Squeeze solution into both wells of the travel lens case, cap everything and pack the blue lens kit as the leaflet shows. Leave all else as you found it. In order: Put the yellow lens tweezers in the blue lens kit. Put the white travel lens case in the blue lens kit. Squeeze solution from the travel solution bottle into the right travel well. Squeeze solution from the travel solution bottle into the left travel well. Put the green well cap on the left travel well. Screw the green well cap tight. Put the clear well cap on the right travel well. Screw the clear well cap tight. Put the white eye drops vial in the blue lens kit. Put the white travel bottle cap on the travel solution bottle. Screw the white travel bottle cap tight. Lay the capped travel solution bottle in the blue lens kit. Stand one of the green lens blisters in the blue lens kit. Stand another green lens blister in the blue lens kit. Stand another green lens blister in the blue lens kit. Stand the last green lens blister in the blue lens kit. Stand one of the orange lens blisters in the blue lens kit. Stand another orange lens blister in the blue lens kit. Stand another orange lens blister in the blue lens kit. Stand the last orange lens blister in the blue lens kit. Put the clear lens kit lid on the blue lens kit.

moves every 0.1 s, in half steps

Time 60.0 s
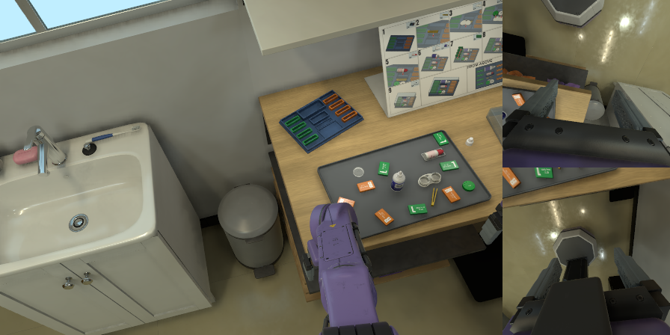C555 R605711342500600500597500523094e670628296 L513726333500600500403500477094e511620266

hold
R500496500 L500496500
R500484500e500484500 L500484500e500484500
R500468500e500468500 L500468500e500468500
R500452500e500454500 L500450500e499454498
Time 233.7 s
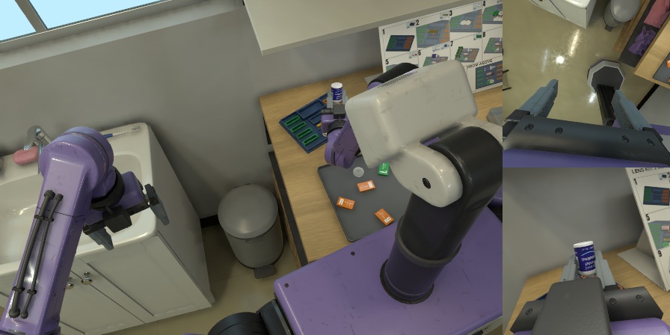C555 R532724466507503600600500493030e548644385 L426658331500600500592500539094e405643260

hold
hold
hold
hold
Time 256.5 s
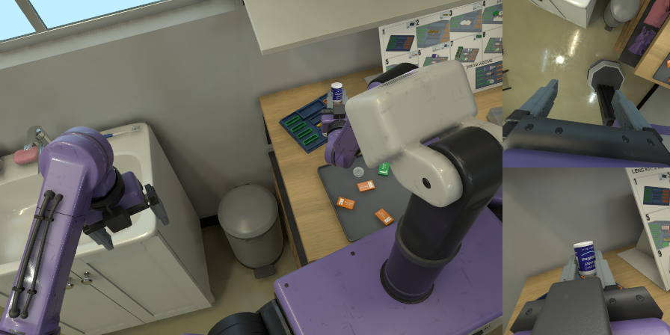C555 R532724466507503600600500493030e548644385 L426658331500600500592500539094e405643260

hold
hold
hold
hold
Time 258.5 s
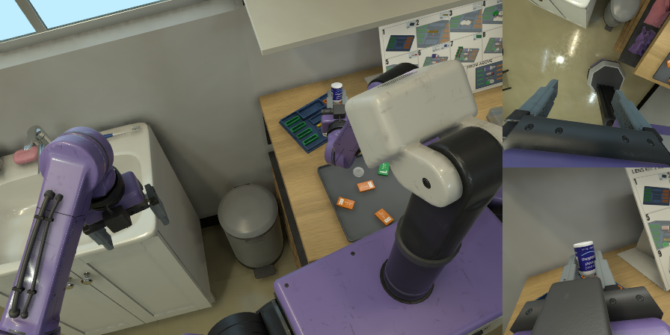C555 R532724466507503600600500493030e548644385 L426658331500600500592500539094e405643260

hold
hold
hold
hold
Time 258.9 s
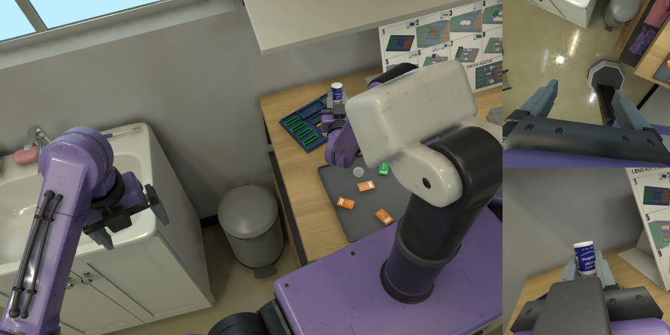C555 R532724466507503600600500493030e548644385 L426658331500600500592500539094e405643260

hold
hold
hold
hold
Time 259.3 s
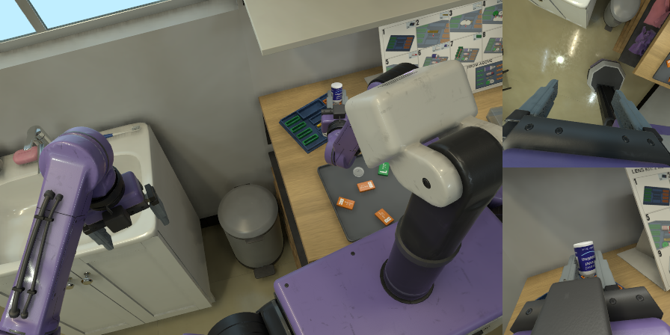C555 R532724466507503600600500493030e548644385 L426658331500600500592500539094e405643260

hold
hold
hold
hold
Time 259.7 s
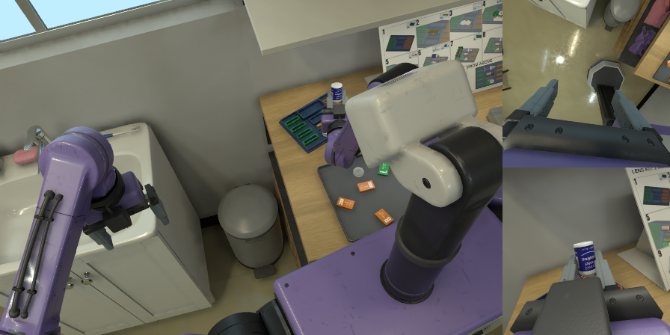C555 R532724466507503600600500493030e548644385 L426658331500600500592500539094e405643260

hold
hold
hold
hold
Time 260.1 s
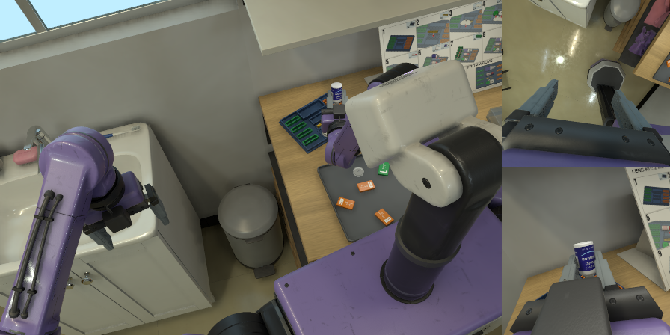C555 R532724466507503600600500493030e548644385 L426658331500600500592500539094e405643260

hold
hold
hold
hold
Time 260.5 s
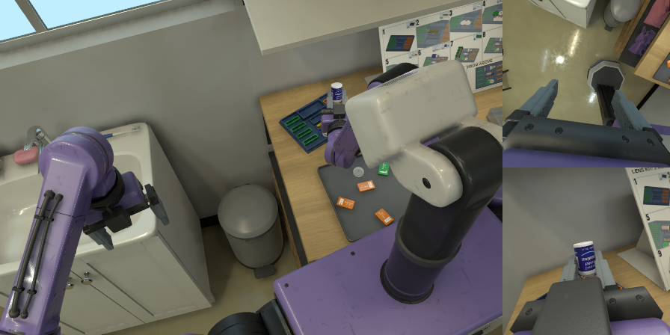C555 R532724466507503600600500493030e548644385 L426658331500600500592500539094e405643260

hold
hold
hold
hold
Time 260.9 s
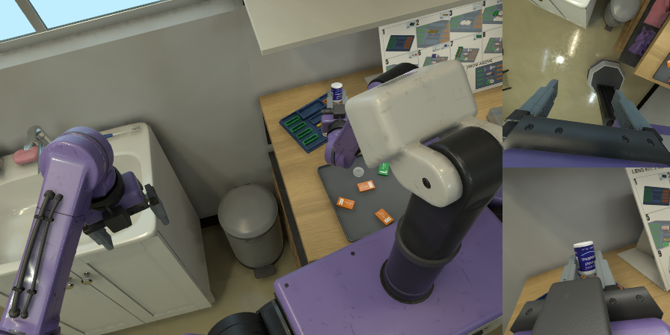C555 R532724466507503600600500493030e548644385 L426658331500600500592500539094e405643260

hold
hold
hold
hold
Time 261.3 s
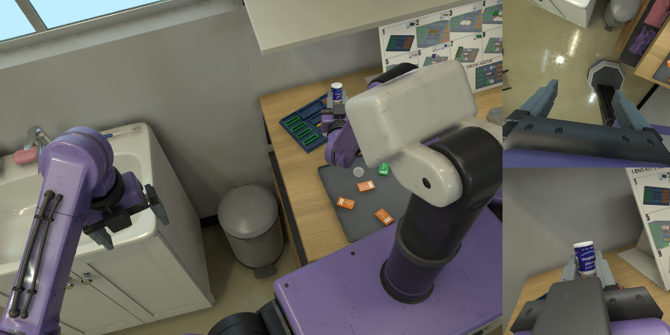C555 R532724466507503600600500493030e548644385 L426658331500600500592500539094e405643260

hold
hold
hold
hold
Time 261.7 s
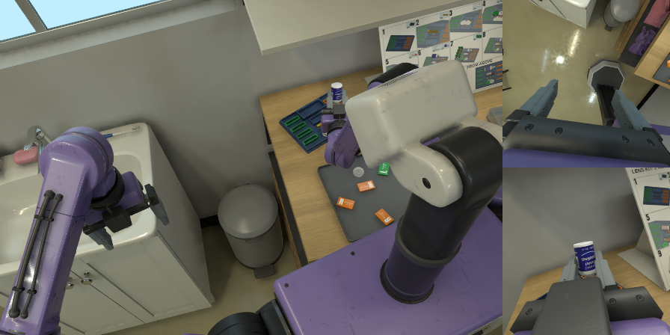C555 R532724466507503600600500493030e548644385 L426658331500600500592500539094e405643260

hold
hold
hold
hold
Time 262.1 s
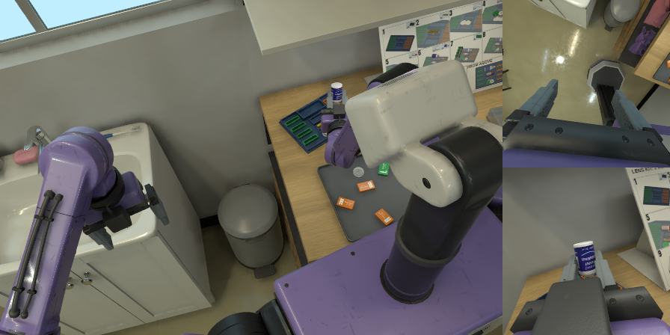C555 R532724466507503600600500493030e548644385 L426658331500600500592500539094e405643260

hold
hold
hold
hold
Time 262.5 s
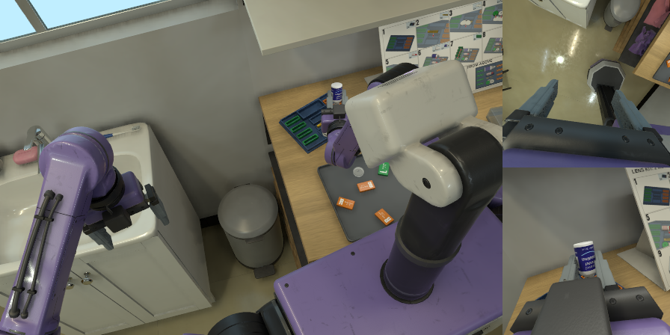C555 R532724466507503600600500493030e548644385 L426658331500600500592500539094e405643260

hold
hold
hold
hold
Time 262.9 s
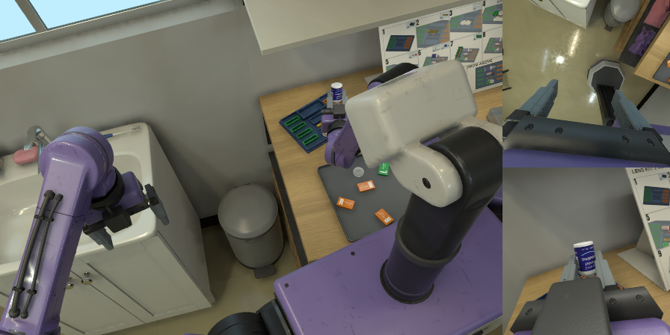C555 R532724466507503600600500493030e548644385 L426658331500600500592500539094e405643260

hold
hold
hold
hold
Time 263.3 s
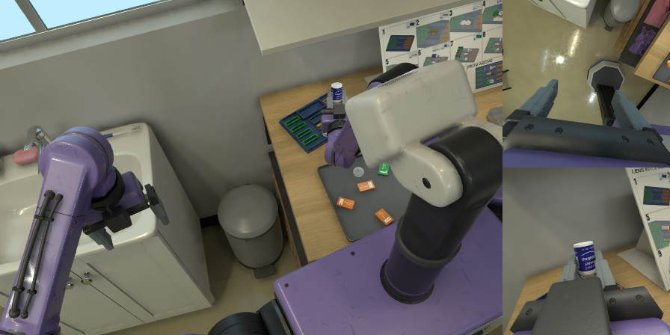C555 R532724466507503600600500493030e548644385 L426658331500600500592500539094e405643260

hold
hold
hold
hold
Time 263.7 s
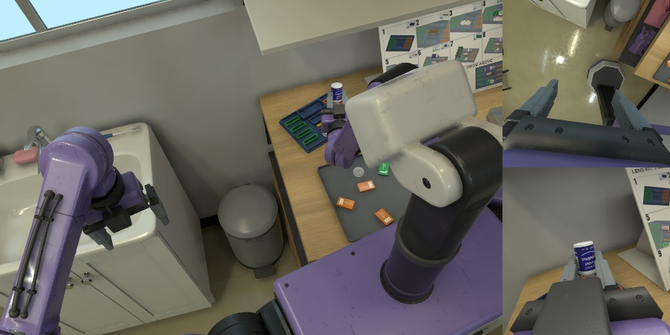C555 R532724466507503600600500493030e548644385 L426658331500600500592500539094e405643260

hold
hold
hold
hold
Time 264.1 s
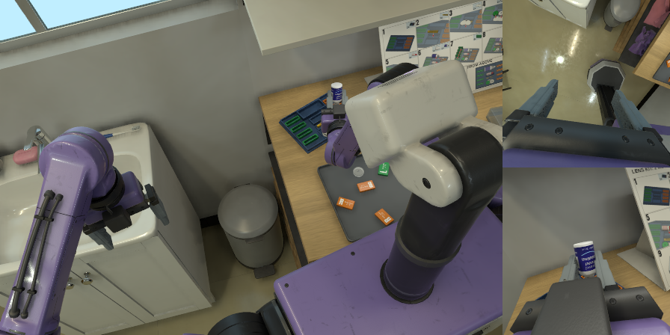C555 R532724466507503600600500493030e548644385 L426658331500600500592500539094e405643260

hold
hold
hold
hold
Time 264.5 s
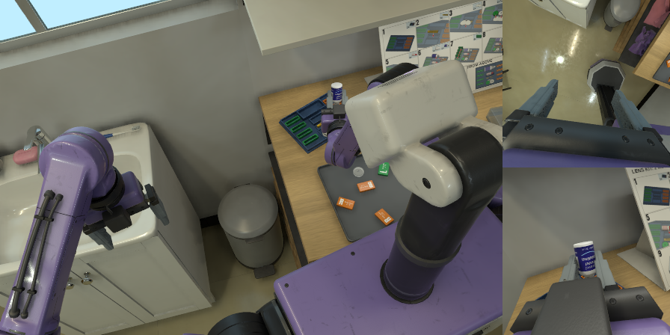C555 R532724466507503600600500493030e548644385 L426658331500600500592500539094e405643260

hold
hold
hold
hold
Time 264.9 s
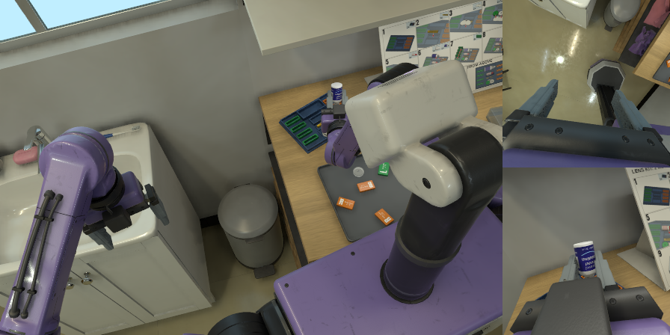C555 R532724466507503600600500493030e548644385 L426658331500600500592500539094e405643260

hold
hold
hold
hold
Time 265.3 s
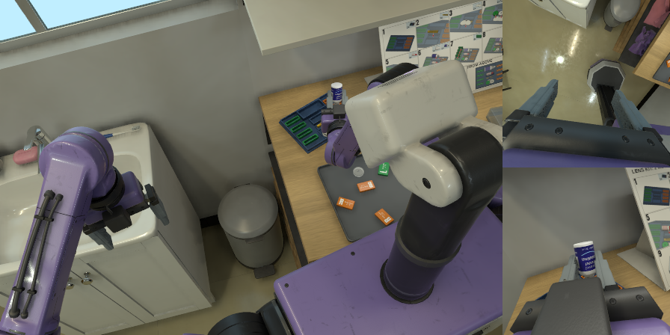C555 R532724466507503600600500493030e548644385 L426658331500600500592500539094e405643260

hold
hold
hold
hold
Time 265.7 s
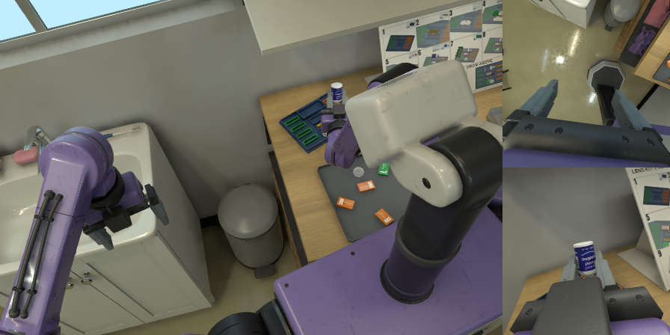C555 R532724466507503600600500493030e548644385 L426658331500600500592500539094e405643260

hold
hold
hold
hold
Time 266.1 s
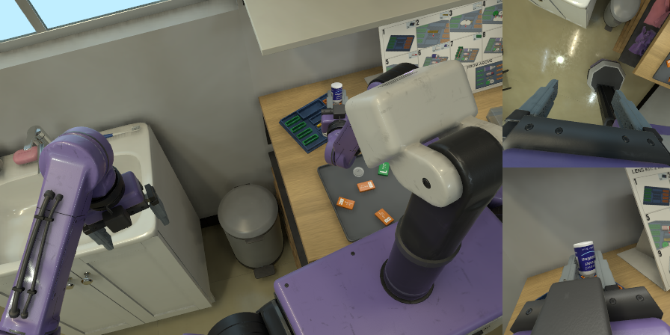C555 R532724466507503600600500493030e548644385 L426658331500600500592500539094e405643260

hold
hold
hold
hold
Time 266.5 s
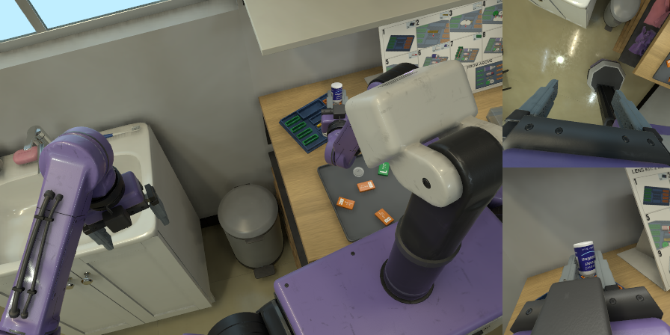C555 R532724466507503600600500493030e548644385 L426658331500600500592500539094e405643260

hold
hold
hold
hold
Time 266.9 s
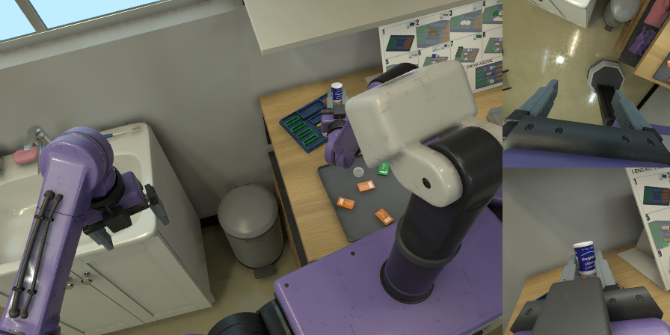C555 R532724466507503600600500493030e548644385 L426658331500600500592500539094e405643260

hold
hold
hold
hold
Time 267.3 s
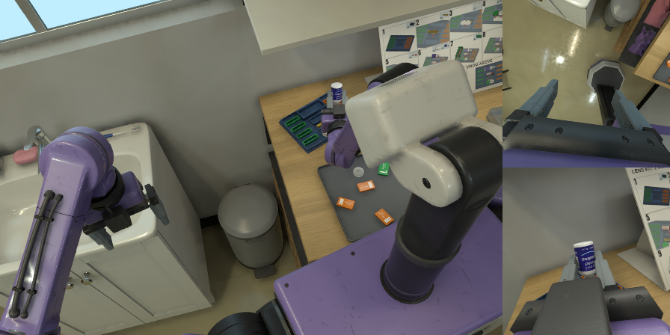C555 R532724466507503600600500493030e548644385 L426658331500600500592500539094e405643260

hold
hold
hold
hold
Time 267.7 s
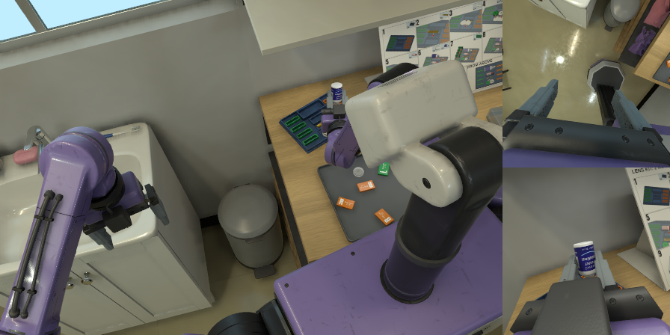C555 R532724466507503600600500493030e548644385 L426658331500600500592500539094e405643260

hold
hold
hold
hold
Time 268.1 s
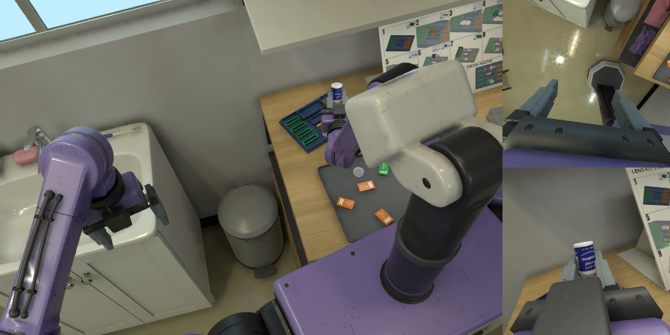C555 R532724466507503600600500493030e548644385 L426658331500600500592500539094e405643260

hold
hold
hold
hold
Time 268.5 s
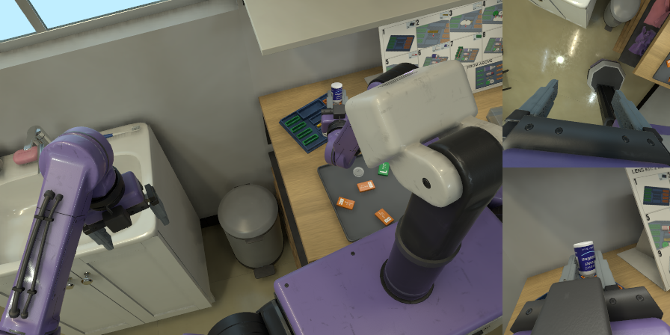C555 R532724466507503600600500493030e548644385 L426658331500600500592500539094e405643260

hold
hold
hold
hold
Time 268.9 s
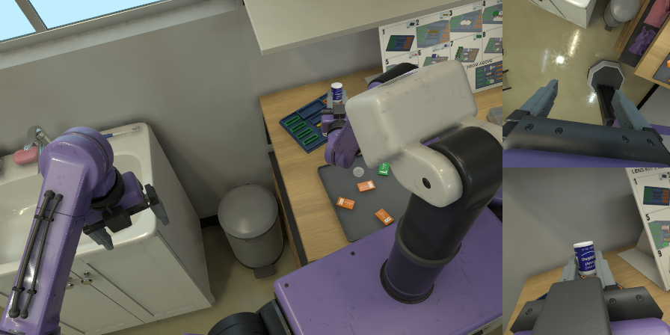C555 R532724466507503600600500493030e548644385 L426658331500600500592500539094e405643260

hold
hold
hold
hold
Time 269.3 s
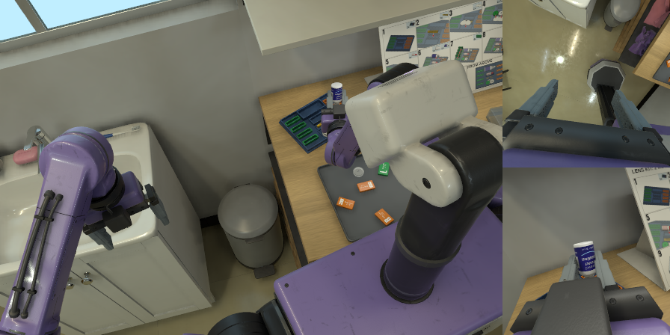C555 R532724466507503600600500493030e548644385 L426658331500600500592500539094e405643260

hold
hold
hold
hold
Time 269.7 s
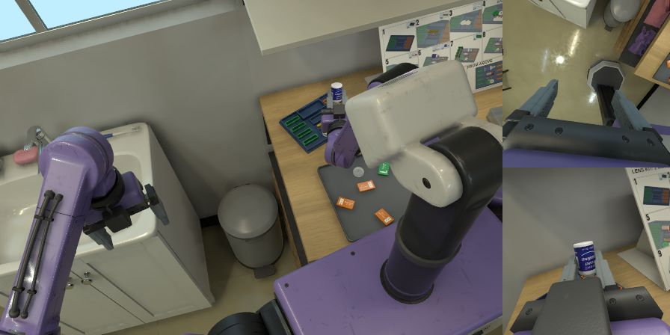C555 R532724466507503600600500493030e548644385 L426658331500600500592500539094e405643260

hold
hold
hold
hold
